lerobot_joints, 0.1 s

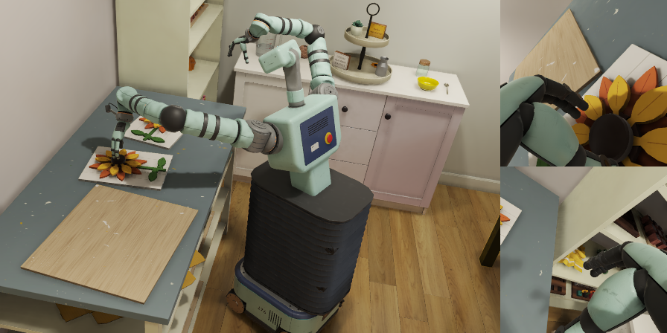R joints 146 68 -82 107 -118 108 -144, 516 -111 299, 0 0 -100, 100 0 0, 81, tips 13 -10 103, 18 89 104, 3 90 105. L joints 118 83 -107 76 -144 135 -94, 546 524 74, -1 1 -100, 58 -82 -1, 60, tips 13 -3 105, 18 -76 106, 3 -76 106. Torso joints 102. Base. Camera -817 1557 1173, 49 -67 -56, -77 -63 10
{"right_j1.pos": 146.4, "right_j2.pos": 68.4, "right_j3.pos": -82.5, "right_j4.pos": 106.7, "right_j5.pos": -117.8, "right_j6.pos": 107.7, "right_j7.pos": -144.2, "right_grip.pos": 100, "right_thumb_x.pos": 12.7, "right_thumb_y.pos": -10.4, "right_thumb_z.pos": 103.3, "right_index_x.pos": 17.8, "right_index_y.pos": 89.0, "right_index_z.pos": 104.3, "right_middle_x.pos": 3.4, "right_middle_y.pos": 89.6, "right_middle_z.pos": 105.3, "left_j1.pos": 117.6, "left_j2.pos": 83.2, "left_j3.pos": -107.1, "left_j4.pos": 75.7, "left_j5.pos": -144.3, "left_j6.pos": 134.9, "left_j7.pos": -94.5, "left_grip.pos": 75, "left_thumb_x.pos": 12.9, "left_thumb_y.pos": -2.6, "left_thumb_z.pos": 104.6, "left_index_x.pos": 17.7, "left_index_y.pos": -75.6, "left_index_z.pos": 105.5, "left_middle_x.pos": 3.1, "left_middle_y.pos": -75.5, "left_middle_z.pos": 105.6, "t1.pos": 101.6, "forward.pos": 0.0, "left.pos": 0.0, "turn_left.pos": 0.0}

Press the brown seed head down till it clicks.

{"right_j1.pos": 146.4, "right_j2.pos": 68.4, "right_j3.pos": -82.5, "right_j4.pos": 106.7, "right_j5.pos": -117.8, "right_j6.pos": 107.7, "right_j7.pos": -144.2, "right_grip.pos": 100, "right_thumb_x.pos": 12.6, "right_thumb_y.pos": -10.3, "right_thumb_z.pos": 103.3, "right_index_x.pos": 17.8, "right_index_y.pos": 89.0, "right_index_z.pos": 104.3, "right_middle_x.pos": 3.4, "right_middle_y.pos": 89.6, "right_middle_z.pos": 105.3, "left_j1.pos": 117.6, "left_j2.pos": 83.2, "left_j3.pos": -107.1, "left_j4.pos": 75.7, "left_j5.pos": -144.3, "left_j6.pos": 135.0, "left_j7.pos": -94.5, "left_grip.pos": 72, "left_thumb_x.pos": 27.9, "left_thumb_y.pos": -12.6, "left_thumb_z.pos": 104.1, "left_index_x.pos": 18.2, "left_index_y.pos": -83.1, "left_index_z.pos": 104.0, "left_middle_x.pos": 3.1, "left_middle_y.pos": -80.6, "left_middle_z.pos": 105.6, "t1.pos": 101.6, "forward.pos": 0.0, "left.pos": 0.0, "turn_left.pos": 0.0}
